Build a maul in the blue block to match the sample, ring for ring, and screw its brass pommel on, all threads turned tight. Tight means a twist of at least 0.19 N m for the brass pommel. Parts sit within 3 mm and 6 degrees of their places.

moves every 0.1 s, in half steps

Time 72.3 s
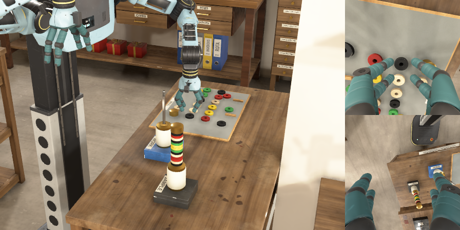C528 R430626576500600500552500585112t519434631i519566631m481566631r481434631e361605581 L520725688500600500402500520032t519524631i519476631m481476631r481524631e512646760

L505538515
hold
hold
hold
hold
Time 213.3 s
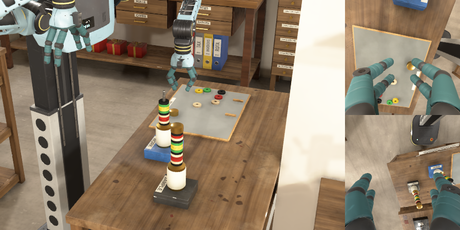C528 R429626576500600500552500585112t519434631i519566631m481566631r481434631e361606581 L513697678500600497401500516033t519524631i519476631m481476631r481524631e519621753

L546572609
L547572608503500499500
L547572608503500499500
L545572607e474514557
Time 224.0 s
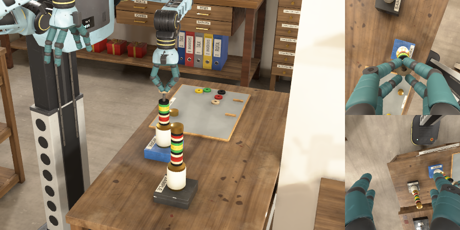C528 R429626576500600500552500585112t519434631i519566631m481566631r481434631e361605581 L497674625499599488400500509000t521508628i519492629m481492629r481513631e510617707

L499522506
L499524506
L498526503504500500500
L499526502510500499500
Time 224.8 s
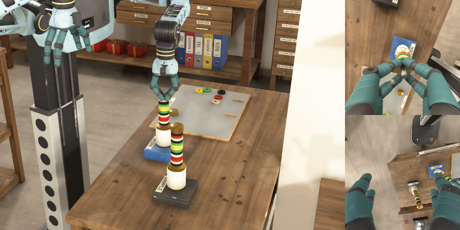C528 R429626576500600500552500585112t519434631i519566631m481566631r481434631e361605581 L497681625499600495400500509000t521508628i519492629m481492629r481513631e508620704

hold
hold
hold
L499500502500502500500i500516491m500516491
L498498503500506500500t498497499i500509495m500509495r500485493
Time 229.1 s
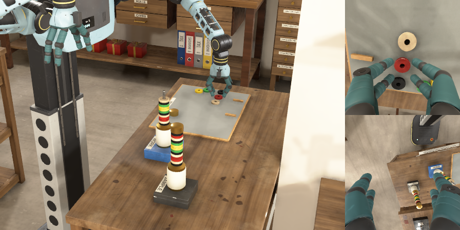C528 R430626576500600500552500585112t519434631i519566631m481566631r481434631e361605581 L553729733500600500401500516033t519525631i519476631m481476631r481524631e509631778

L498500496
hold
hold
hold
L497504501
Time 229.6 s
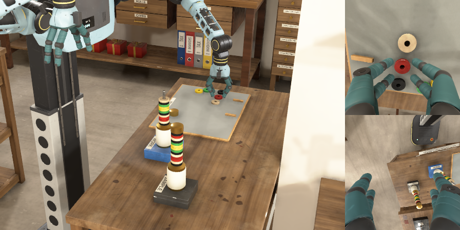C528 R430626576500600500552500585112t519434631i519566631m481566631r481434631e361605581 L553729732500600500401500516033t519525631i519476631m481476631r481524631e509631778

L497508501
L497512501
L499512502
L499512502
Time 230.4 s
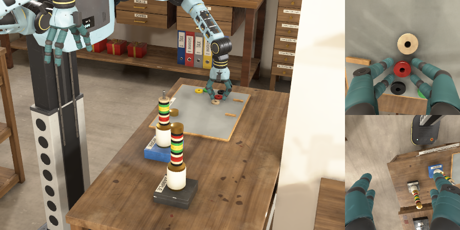C528 R430626576500600500552500585112t519434631i519566631m481566631r481434631e361605581 L553732732500600500401500516033t519525631i519475631m481476631r481524631e510632776

Lt500496501i500506500m500505500r500496501
hold
Lt500495500m500506500r500495500
Lt500494500i500506500m500506500r500494500
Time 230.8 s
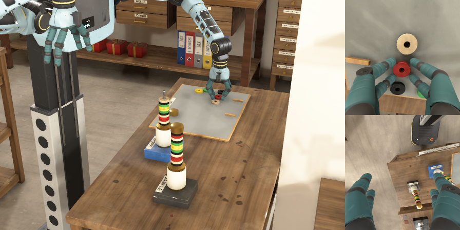C528 R429626576500600500552500585112t519434631i519566631m481566631r481434631e361605581 L553732732500600500401500516024t519521631i519481631m481480631r481522632e510632776

Lt500494500i500506500m500505500r500494500
Lt500495500i500506500m500506500r500494500
Lt500494500i500506500m500506500r500494500
Lt500499500i500501500m500501500r500494500
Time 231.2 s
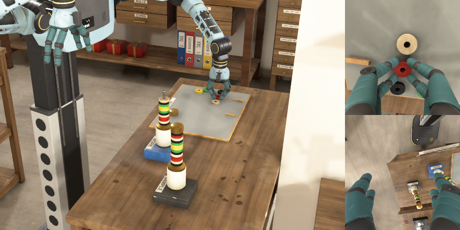C528 R429626576500600500552500585112t519434631i519566631m481566631r481434631e361605581 L553732732500600500401500516014t519515632i519485632m481484632r481518632e510632776

Lt500494497i500509496m500509496r500490496
Lt500489494i500518491m500518491r500482491
Lt500484492i500525487m500525487r500475487
Lt500488494i500519490m500522489r500478489
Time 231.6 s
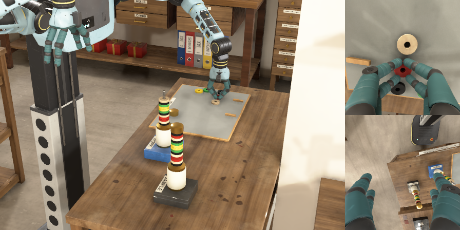C528 R429626576500600500552500585112t519434631i519566631m481566631r481434631e361605581 L553732732500600500401500516000t519508628i519493629m481489629r481513630e510632776

Lt499494498i500513494m500516493r500483493
Lt499494498i500514493r500482492
Lt499493497i500515492m500518492r500481491
Li500517491m500519491r500480491
Lt499492496m500520490r500479490
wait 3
L499500502
L497484498
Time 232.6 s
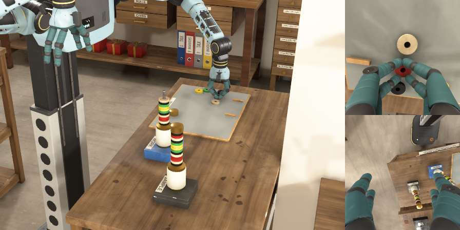C528 R430626576500600500552500585112t519434631i519566631m481566631r481434631e361605581 L553732732500600500401500516000t520507628i519493629m481489629r481513630e510632776

L493462489
L479440465
L462428437497498501500
L449428416e510476490
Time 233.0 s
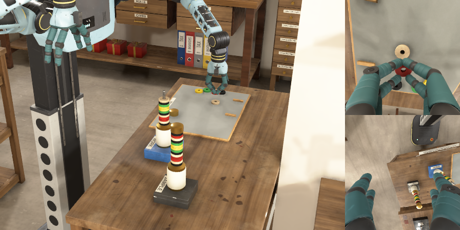C528 R430625577500600500552500585112t519434631i519566631m481566631r481434631e361605581 L549722725500600499401501516000t520507628i519494629m481490629r481514630e509630779

L446430405496498502500
L444432401496498502500
L444434401496498502500
L443436403496498502500
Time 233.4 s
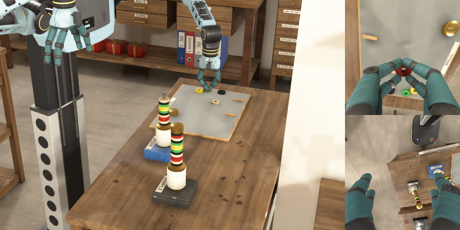C528 R430626576500600500552500585112t519434631i519566631m481566631r481434631e362605581 L540711709500600497401500514000t520507628i519494629m481490629r481514630e512626775

L443434403495498501500
L441434402
L442434400496498500500e526484439
L442436400e527480430
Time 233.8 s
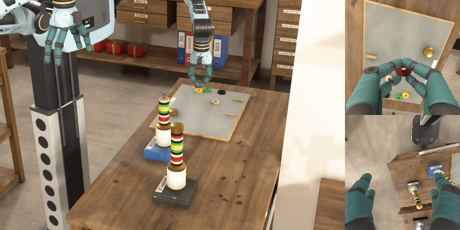C528 R430626576500600500552500585112t519434631i519566631m481566631r481434631e361605581 L530700692500600495401500513000t520507628i519494629m481490629r481514630e516624766

L443436403495498501500e523480428
L443436403e521478424
L443434403495498501500
L443434403495498501500
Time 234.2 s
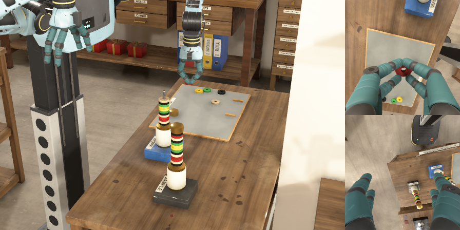C528 R430626576500600500552500585112t519434631i519566631m481566631r481434631e362605581 L520688674500600493401501512000t520507628i519494629m481490629r481514630e519620753

L442434404
L442434404495498501500
L443434403
L443436403495498501500e490472409
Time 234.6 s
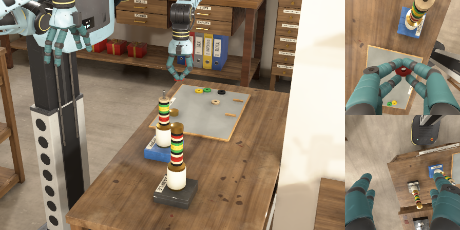C528 R430626576500600500552500585112t519434631i519566631m481566631r481434631e362605581 L508675654499600491401500511000t520507628i519494629m481490629r481514630e519617737

L445438404495498501500
L450448407
L455460414496498500500
L465476429
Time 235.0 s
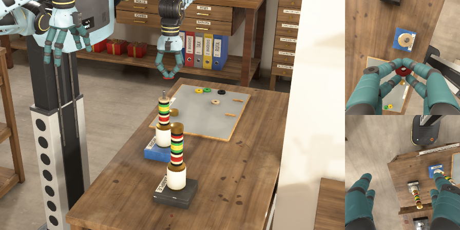C528 R429626576500600500552500585112t519434631i519566631m481566631r481434631e361605581 L500667639499599489400500510000t520507628i519494629m481490629r481514630e515613720

L474486448
L487494470
L493498484
hold
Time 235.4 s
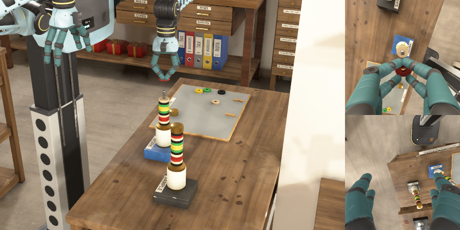C528 R429626576500600500552500585112t519434631i519566631m481566631r481434631e362605581 L497666631499599488400500509000t520507628i519494629m481490629r481514630e512612713

hold
L499498502
hold
hold
hold
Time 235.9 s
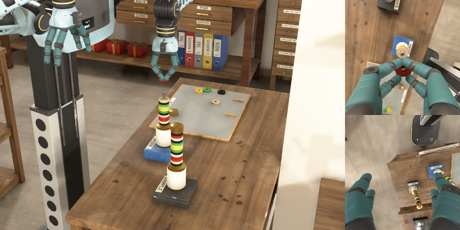C528 R429626576500600500552500585112t519434631i519566631m481566631r481434631e361605581 L497666631499599488400500509000t520507628i519494629m481490629r481514630e512612712

hold
L500500507
hold
hold
L499498506
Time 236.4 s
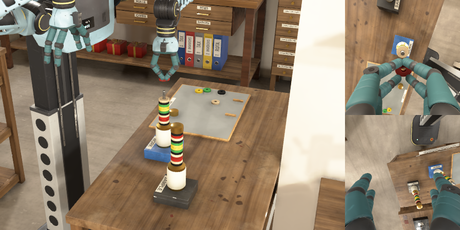C528 R429626576500600500552500585112t519434631i519566631m481566631r481434631e361605581 L497666631499599488400500509000t520507628i519494629m481490629r481514630e512612713

hold
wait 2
L500510477
L499520453
L497526457
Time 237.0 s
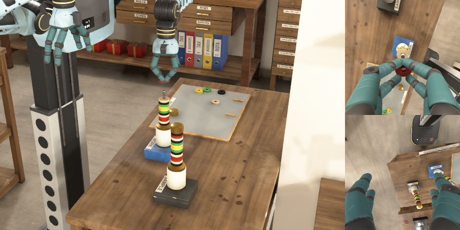C528 R430626576500600500552500585112t519434631i519566631m481566631r481434631e361605581 L497666629499599488400500509000t520507628i519494629m481490629r481514630e511613709

L497524477
L499520497e497502494
L500516504
L500516507
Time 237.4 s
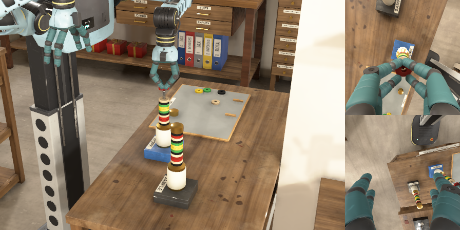C528 R429626576500600500552500585112t519434631i519566631m481566631r481434631e362605581 L497671624499599488400500509000t520507628i519494629m481490629r481514630e509614707

L500516504
L499520506
L499522506
L498522508
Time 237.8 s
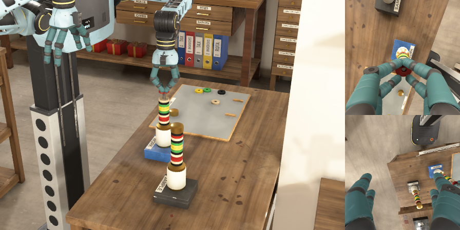C528 R429626576500600500552500585112t519434631i519566631m481566631r481434631e361605581 L497675625499599488400500509000t520507628i519494629m481490629r481514630e510616707

L499522506500500500500
L498518503504500500500
L499516502509500501500
L497512501509500501500
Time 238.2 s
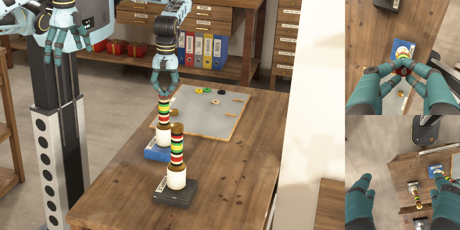C528 R430626576500600500552500585112t519434631i519566631m481566631r481434631e361605581 L497678625499599489400500509000t520507628i519494629m481490629r481514630e509618706

L498508499505500499500
L499502502
L500500504501500498500
hold
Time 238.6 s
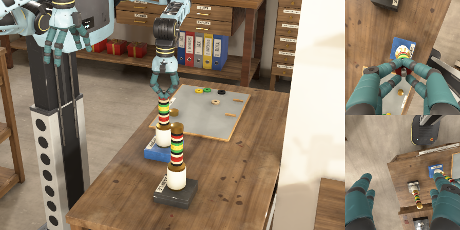C528 R429626576500600500552500585112t519434631i519566631m481566631r481434631e361605581 L497679625499600493400500509000t520507628i519494629m481490629r481514630e508618704

hold
hold
L498498503500502500500m500518491
L498498503500504500500t499498499i500508495m500511494r500485493
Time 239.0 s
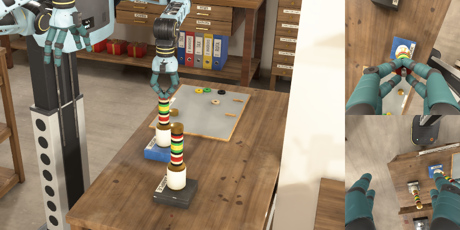C528 R429626576500600500552500585112t519434631i519566631m481566631r481434631e362605581 L497679625500600493400500510000t520507628i519494629m481490629r481514630e508618704

L498498503500506500500t499509502i500494501m500497500r500499499
L498498503500506500500t499517503i500484502m500487501r500509500
L500498504500506500500t499517503i500482503m500485502r500511501
L500494504500506500500i500485502
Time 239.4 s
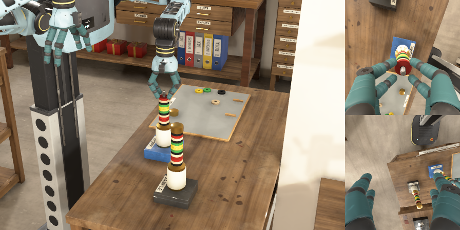C528 R429626576500600500552500585112t519434631i519566631m481566631r481434631e361605581 L497679625499600494401500514027t519522631i519480631m481479631r481521631e508618704

L500478504t499504501i500493501m500494501r500505501
L500460512i500498500
L503458548
L506468586t500499500e539478576
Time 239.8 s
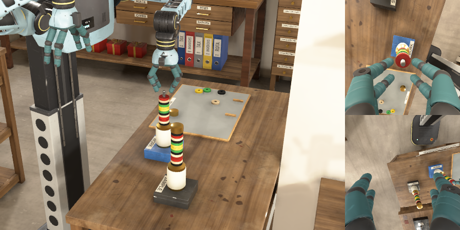C528 R429626576500600501552499585112t519434631i519566631m481566631r481434631e361605581 L497674629499600493401500515033t518525632i519476631m481476631r481524631e509616706

L514486616e547482603
L521502628
L532518625
L540530620
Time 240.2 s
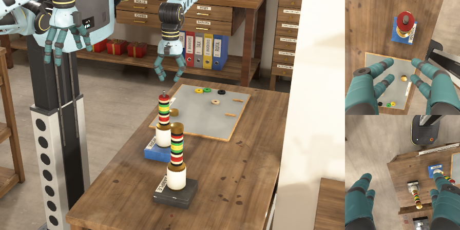C528 R430626577500600500552500586112t519434631i519566631m481566631r481434631e361605581 L501673647500600492401501515032t518524631i519476631m481476631r481524631e517614726

L548542613504502500500
L556548608
L558552607e500520599
L558552607504500500500e494514595
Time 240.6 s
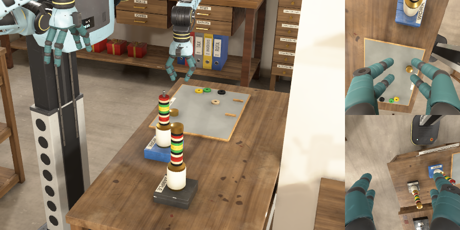C528 R429626576500600500552499585112t519434631i519566631m481566631r481434631e361606581 L512683668499600494401500516032t518524631i519476631m481476631r481524631e520618745

L558552607
L558552607
L559550606503500499500
L557550605
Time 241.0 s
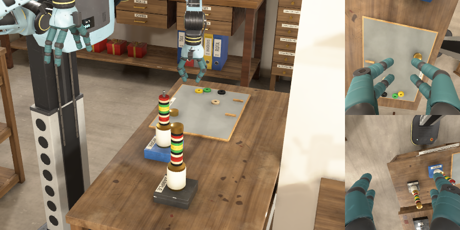C528 R430626576500600500552500585112t519434631i519566631m481566631r481434631e361606581 L523692687499600495401500516032t518524631i519476631m481476631r481524631e517621762

L557550605504500500500
L557550605e472510560
L557552605504500498500e472504557
L558550603
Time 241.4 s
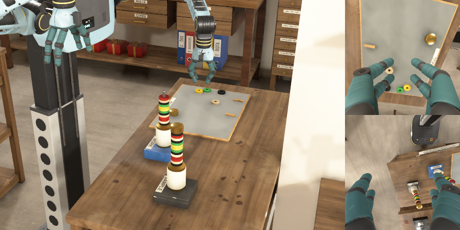C528 R430626576500600500552500585112t519434631i519566631m481566631r481434631e361605581 L532700703499600497401499516032t518524631i519476631m481476631r481524631e512623775

L558550603504500498500
L557550605
L557552605
L557550605503500499500
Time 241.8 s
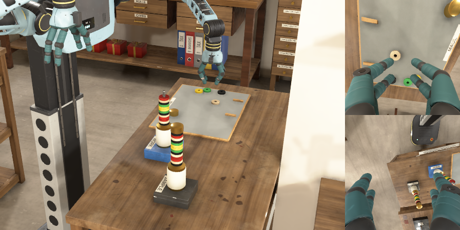C528 R430626576500600500552500585112t519434631i519566631m481566631r481434631e362606581 L544710723499600498401499516032t518524631i519476631m481476631r481524631e507625782

L557550602
L556552599504500498500
L550558589e498506499
L541562577
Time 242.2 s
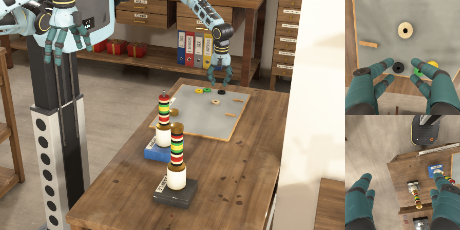C528 R430625577500600500552500585112t519434631i519566631m481566631r481434631e362606581 L555720740499600499401499516032t518524631i519476631m481476631r481524631e506627784

L528560551
L514554529
L504534509
hold
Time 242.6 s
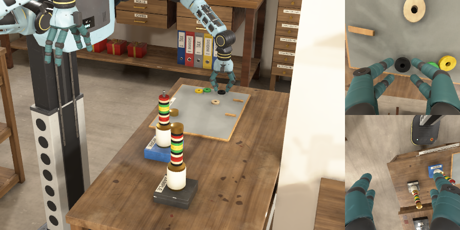C528 R430626577500600500552500585112t519434631i519566631m481566631r481434631e361605581 L558729745499600500401499516032t518524631i519476631m481476631r481524631e507630782

hold
L497498501
hold
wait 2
L499500497
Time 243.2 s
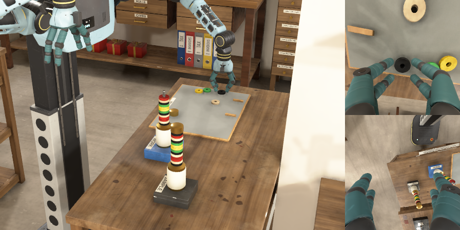C528 R430626576500600500552500585112t519434631i519566631m481566631r481434631e362605581 L557729745500600500401500516032t518524631i519476631m481476631r481524631e507630782

L498498496
hold
L498498499
hold
hold
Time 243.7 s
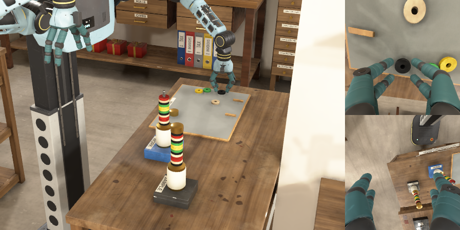C528 R430626576500600500552500585112t519434631i519566631m481566631r481434631e362605581 L558729744500600500401500516032t518524631i519476631m481476631r481524631e507630781

hold
L497504501
L497508501
L497512501
L497514501
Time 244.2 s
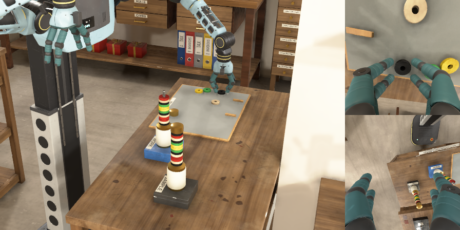C528 R430626576500600500552500585112t519434631i519566631m481566631r481434631e362605581 L558731744500600500401500516032t518524631i519476631m481476631r481524631e507630781

L497512501
L497508501
L497504501
hold
hold
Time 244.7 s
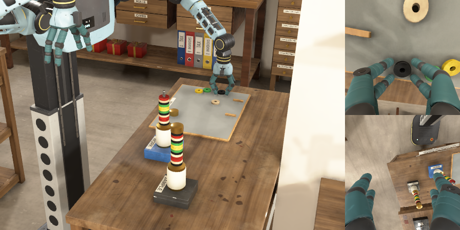C528 R430626576500600500552500585112t519434631i519566631m481566631r481434631e362605581 L557732744500600500401500516032t518524631i519476631m481476631r481524631e508631780

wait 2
Lt500494500i500505500m500505500r500495500
hold
Lt500494500i500505500m500505500r500495500
Lt500494500i500505500m500505500r500495500
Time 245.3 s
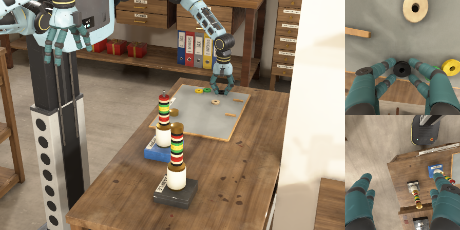C528 R430626576500600500552500585112t519434631i519566631m481566631r481434631e362605581 L557732744500600500401500516022t518518631i519480631m481480631r481520631e508631780

Lt500494500i500505500m500505500r500495500
Lt500494500i500505500m500505500r500495500
Lt500499500i500505500m500501500r500495500
L499502502t500496498i500504498m500505498r500495498
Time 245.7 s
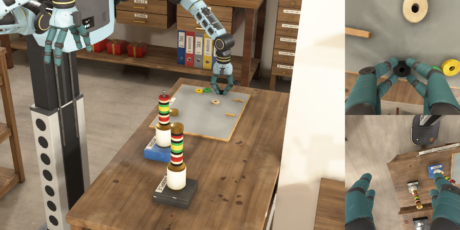C528 R430626576500600500552500585112t519434631i519566631m481566631r481434631e362605581 L557732744500600500401500516014t518514632i519484631m481483632r481516632e508631780

Lt500490495i500513494m500514494r500487494
Lt500485493i500521490m500523489r500478489
Lt500485493i500521489m500525488r500477488
Lt500491496i500515493m500517492r500483492
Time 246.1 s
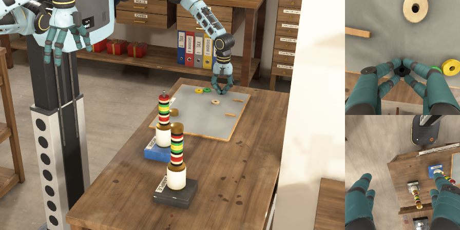C528 R429626576500600500552500585112t519434631i519566631m481566631r481434631e362605581 L557732744500600500401500516002t519508629i519490629m481488629r481511629e508631780

Lt499490495i500516492m500519491r500482491
Li500517491r500481490
Lm500520490
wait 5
L498492499
L494472494
L486450476
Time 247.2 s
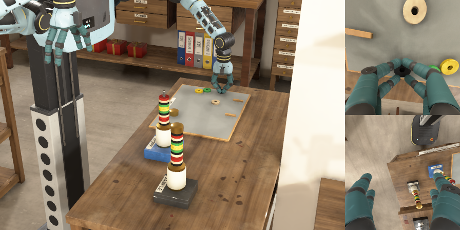C528 R430626576500600500552500585112t519434631i519566631m481566631r481434631e362605581 L557729744500600500401500516000t520506628i519491629m481488629r481512629e507631781

L470436448
L457432422497498501500
L447434407
L445436399496498502500e512482486
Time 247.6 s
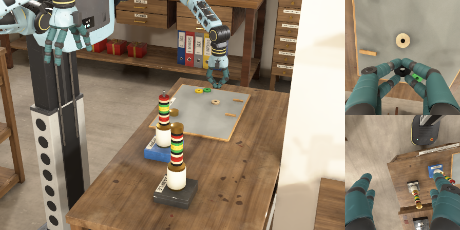C528 R430626577500600500552500585112t519434631i519566631m481566631r481434631e362605581 L550718730500600499401501515000t520505628i519491628m481488629r481512630e506627783

L443440395496498502500
L443442395496498502500
L442442397495498501500
L443440398
